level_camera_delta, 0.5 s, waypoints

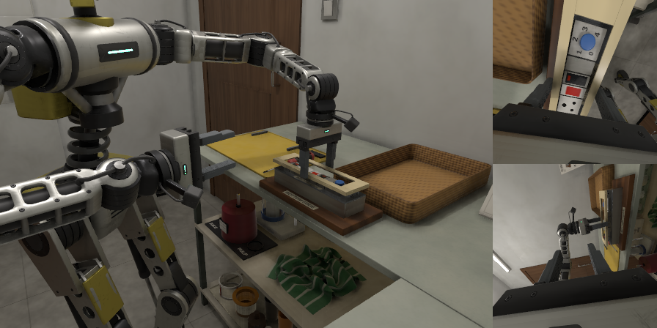R -39 217 608, 74 0 67, 0 100 0, 48. L 176 353 833, 0 100 0, -83 0 -56, 79. Base. Camera 1246, -1 37 93, 100 2 0

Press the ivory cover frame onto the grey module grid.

R500500500500500500500 L500513500500500500490 B500500500
